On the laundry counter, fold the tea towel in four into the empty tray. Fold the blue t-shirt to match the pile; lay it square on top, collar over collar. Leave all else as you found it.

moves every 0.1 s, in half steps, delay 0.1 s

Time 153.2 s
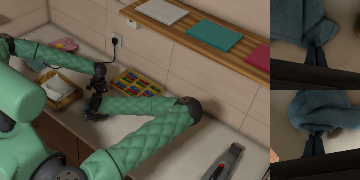C543 R469833541489592539592494540003e567721458 L472836584500600499436501577005e350744578

R498488496500488496500 L498484496e513494502
R499484494500486496500 L497480495500498500500
R501480493502482495500 L498474492
R501478493501478493500 L498470492
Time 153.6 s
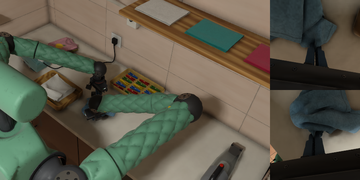C543 R469830541489592537587491548003e566717458 L471833584500600500435500576005e349742578

R501474493501476493500e489462506 L500466491500498500500
R502470492500474491500e486456508 L500462491500496500500
R504466491500470491500e487454505 L496458488
R504460491500468491500e488452502 L497454486500498500500
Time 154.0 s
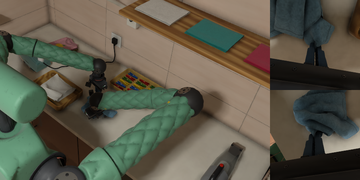C543 R469825540488593536575485564003e564706458 L471826583500600500433500574005e348739578

R505460488499468489500e488454499 L496456484500496500500
R508458489501466488500e489450497 L497450486
R511456487500466491500e494452489 L497450481500496500500
R515450485498466492500e497456486 L498446479
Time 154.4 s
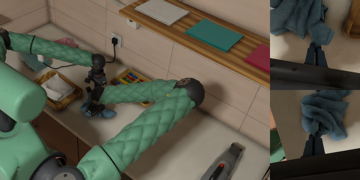C543 R471816538487594532556480581003e562693456 L470816580500600500432500573004e345735578

R519448481498468492500e504458478 L498446476497496499500
R524446478498466492500 L498444471
R530444475498466492500 L498442467497496499500
R531440474497466490500 L500440466499496498500
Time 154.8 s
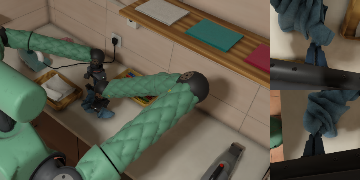C543 R475805534485595527532479592003e565683448 L469805575501600499430502571004e343731578

R534440475497466490500 L501442463499496498500e505482502
R534438475498466492500 L500440462498498496500e504478503
R531440474496468493500 L499440464496498497500
R531438477498466492500 L497440465497496499500
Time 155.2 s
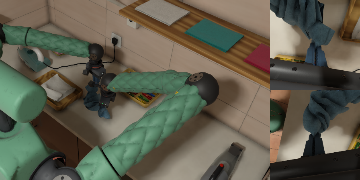C543 R483792529485596522507479598003e570676437 L469792568504600498428504569004e342726578

R527440479498466492500 L499440469
R525442479498466492500e512492471 L501440468499496498500
R524440482498468492500 L501440468497496499500
R523438483498466492500 L499438469e510474501
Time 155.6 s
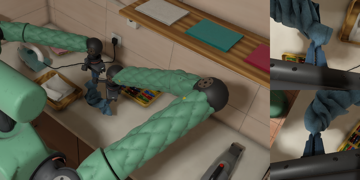C543 R489780525486598516481481596003e573672428 L469779561505600497426506567004e341722577

R523438483498466492500 L499438469500498500500
R523440483498466492500 L499438469499496498500
R521438484498466492500 L499438469497496499500
R519440485497468495500e505496484 L500438470
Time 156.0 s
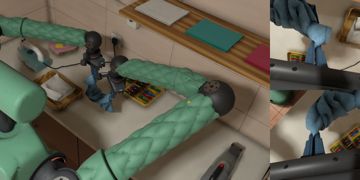C543 R494766522488599512456484588003e575670421 L469766555506600496425507565004e341716577

R520442487497470495500 L500442470500498500500
R518446488499472494500 L499444473499496498500
R517452489499474494500 L498450476
R513458491499476494500 L499456478e512480501
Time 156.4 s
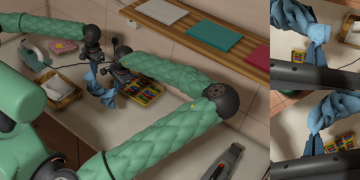C543 R498754520490599508436488576003e576668416 L469754549506600495423508564004e342712577

R511462492500480496500 L501460481498498501500
R510466493498484496500 L499466482
R508472493499486498500 L500474484
R506478494501488497500e497498504 L501478488
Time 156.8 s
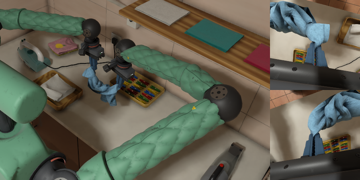C543 R500747519492600505426491566003e576666414 L468747546506600495423508563004e344708576

R503486494 L500484491499498498500
R502490495499496498500 L501490493
R500494496 L500494496500500500500
hold
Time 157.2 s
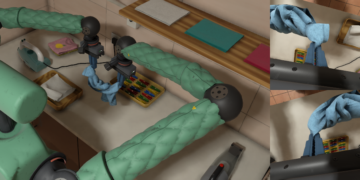C543 R501744518493600505422492562003e576665414 L468744545507600494422509562004e343707576

hold
hold
hold
hold
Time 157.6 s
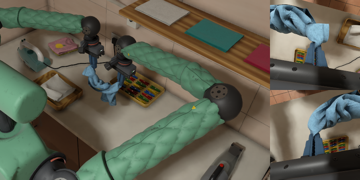C543 R501744519493600505422492563003e576665414 L469744545507600494423509563004e344707576

L502496495
R500496496 L503498494
L503498494
hold
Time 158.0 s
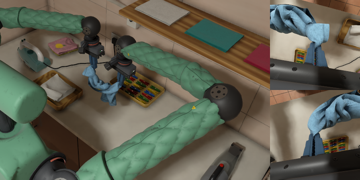C543 R501744518493600505422492563003e576665413 L469744544507600494423509563004e344707577

hold
hold
hold
hold
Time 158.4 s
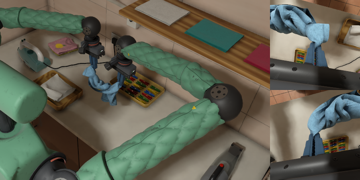C543 R501744518493600505422492563003e576665413 L469744544507600494423509563004e344707577

hold
hold
hold
R505500493501500502500 L505494493
R509502488504500503500 L509488488
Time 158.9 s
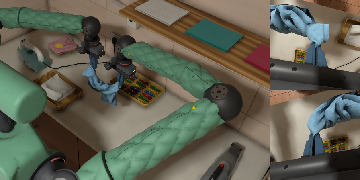C543 R501744518493600505422492563003e576665413 L469744544507600494423509563004e345707577

R519508481506500506500 L519482481503500501500
R527512474507500508500 L529476473504500503500
R536518467508500511500 L536470467
R540520465511500512500e537546446 L540468465502500504500
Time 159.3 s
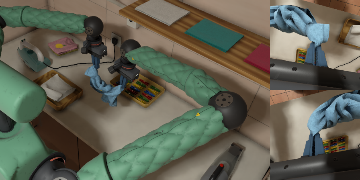C543 R506747515489599509423485562003e582671403 L474741541506600496422507563004e353703577

R539520463509498513500e535546442 L539466463502500504500
R537518464508498511500 L537466464504500503500
R536520467510500510500 L536466467504500503500e563476498
R536520467511500512500 L538466466e565472494
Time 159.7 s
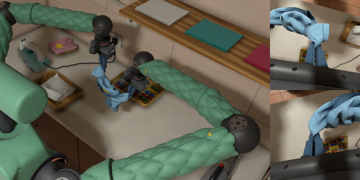C543 R515752507479597516425474560003e590680388 L483734533503600498422504563004e365697577

R538520466509500513500 L538468466502500504500
R536518467508500511500 L536470467
R534516470507500510500 L533470468503500501500
R528514476507500510500 L527474474501500502500
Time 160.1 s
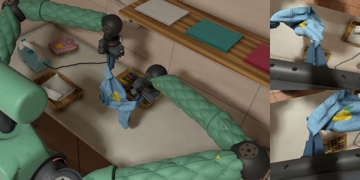C543 R523757500471593523428463558003e594691373 L491727526501600499422501563004e377691575

R516510482506500506500e508528473 L517482482501500502500
R508504489504500503500e503512489 L507488492
L499492498
R496498500
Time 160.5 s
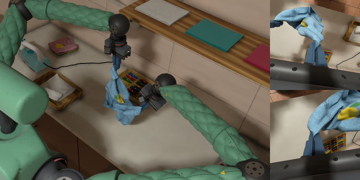C543 R528759497467591526429458557003e595694367 L496724523500600500422500563004e382688574

hold
hold
hold
hold
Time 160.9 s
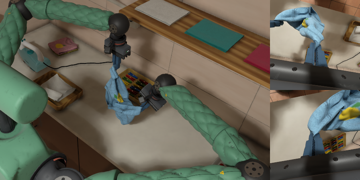C543 R528759497467591526429458557003e595694367 L496724523500600500422500563004e382688574

R496496500 L496496500
R492496502 L492498502
hold
hold
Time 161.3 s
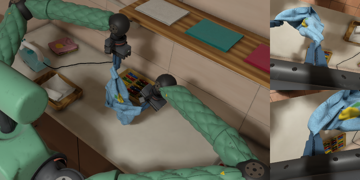C543 R527759497467591526429458557003e595694367 L495724523500600500422500563004e382689574

hold
hold
hold
R497496499
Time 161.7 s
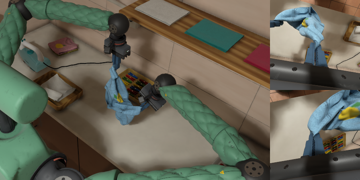C543 R527759497467591526429458557003e595694367 L495724523500600500422500563004e382689574

hold
L496496500
hold
hold
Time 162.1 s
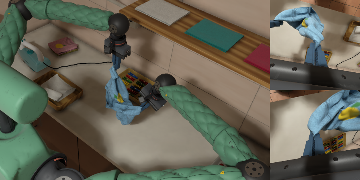C543 R527759497467591526429458557003e595694367 L495724523500600500422500563004e382688574

hold
hold
hold
R500494496501500502540
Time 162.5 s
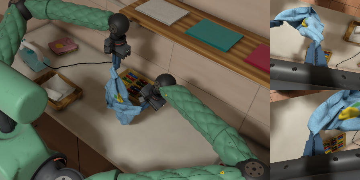C543 R527759497467591526429458557003e595694367 L495724523500600500422500563004e382688574

R504492486500500500540
R511490474501498497540
R517490464504496495540
R518492458506494494537
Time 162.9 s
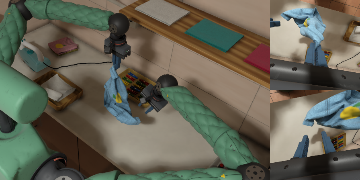C543 R530758493468591527428458556043e595696360 L495724523500600500422500563004e382688574

R516492455508492493500e498512454
R514494454508490493500
R512494455508490493500
R509494454508490493500
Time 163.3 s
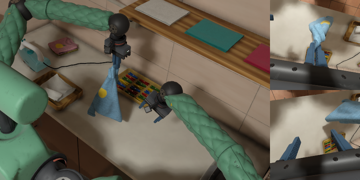C543 R534757483470590530423458549080e595700347 L495724523500600500422500563004e382689574

R506496456507490492500
R502496465
R499496478503496496500
R499498489
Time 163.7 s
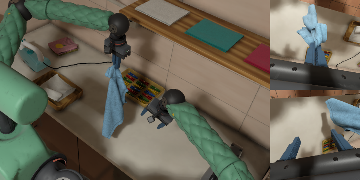C543 R536757475472590533419460542080e593703337 L495724523500600500422500563004e381689574

hold
hold
hold
hold
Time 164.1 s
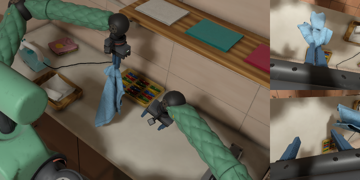C543 R536757474473590533418460541080e593703337 L495724523500600500422500563004e382689574

hold
hold
hold
hold
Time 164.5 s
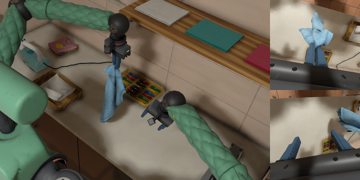C543 R536757474473590533418460541080e593703337 L495724523500600500422500563004e382689574

hold
hold
hold
hold
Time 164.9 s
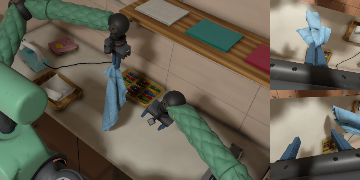C543 R536757474472590533418460541080e593703337 L495724523500600500422500563004e382689574

hold
hold
hold
hold
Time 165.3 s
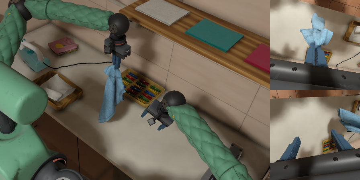C543 R536757474472590533418460541080e593703337 L495724523500600500422500563004e382689574

hold
hold
hold
hold
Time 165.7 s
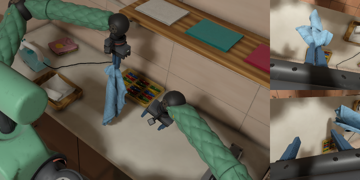C543 R536757474472590533418460541080e593703337 L495724523500600500422500563004e382689574

hold
hold
hold
hold
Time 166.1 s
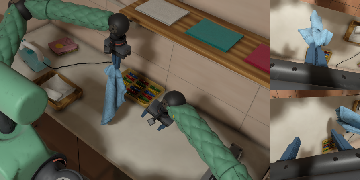C543 R536757474472590533418460541080e593703337 L495724523500600500422500563004e382689574

hold
hold
hold
hold
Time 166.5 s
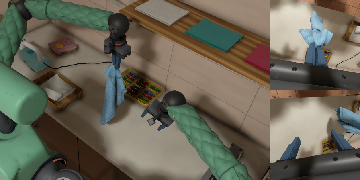C543 R536757474472590533418460541080e593703337 L495724523500600500422500563004e382689574

hold
hold
hold
hold
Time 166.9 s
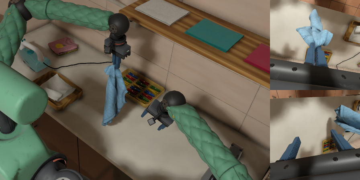C543 R536757474472590533418460541080e593703337 L495724523500600500422500563004e382689574

hold
hold
hold
hold
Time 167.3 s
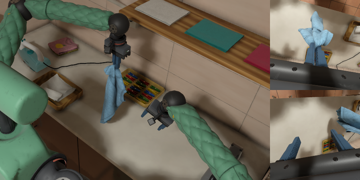C543 R536757474472590533418460541080e593703337 L495724523500600500422500563004e382689574

hold
hold
hold
hold
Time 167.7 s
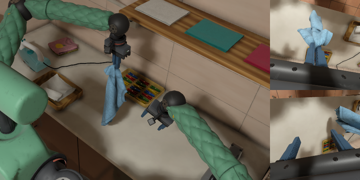C543 R536757474472590533418460541080e593703337 L495724523500600500422500563004e382689574

hold
hold
hold
hold
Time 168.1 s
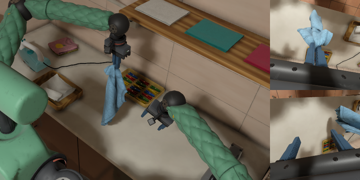C543 R536757474472590533418460541080e593703337 L495724523500600500422500563004e382689574

hold
hold
hold
hold
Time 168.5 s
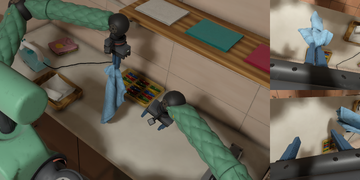C543 R536757474472590533418460541080e593703337 L495724523500600500422500563004e382689574

hold
hold
hold
hold
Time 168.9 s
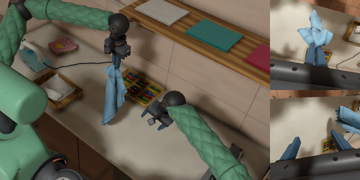C543 R536757474472590533418460541080e593703337 L495724523500600500422500563004e382689574

hold
hold
hold
hold
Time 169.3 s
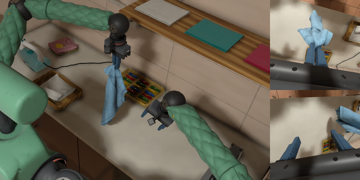C543 R536757474472590533418460541080e593703337 L495724523500600500422500563004e382689574

hold
hold
hold
hold
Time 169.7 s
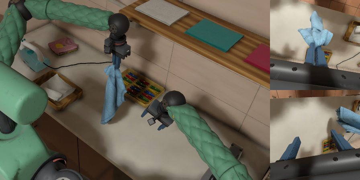C543 R536757474472590533418460541080e593703337 L495724523500600500422500563004e382689574

hold
hold
hold
hold
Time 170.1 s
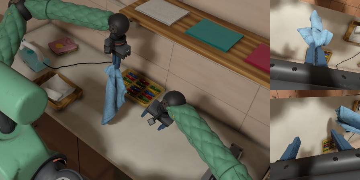C543 R536757474472590533418460541080e593703337 L495724523500600500422500563004e382689574

R492498502500500500478
R489502506501502497500 L499498503
R482506510501504493500 L501498506
R474510514501504490500e506484540 L502498508
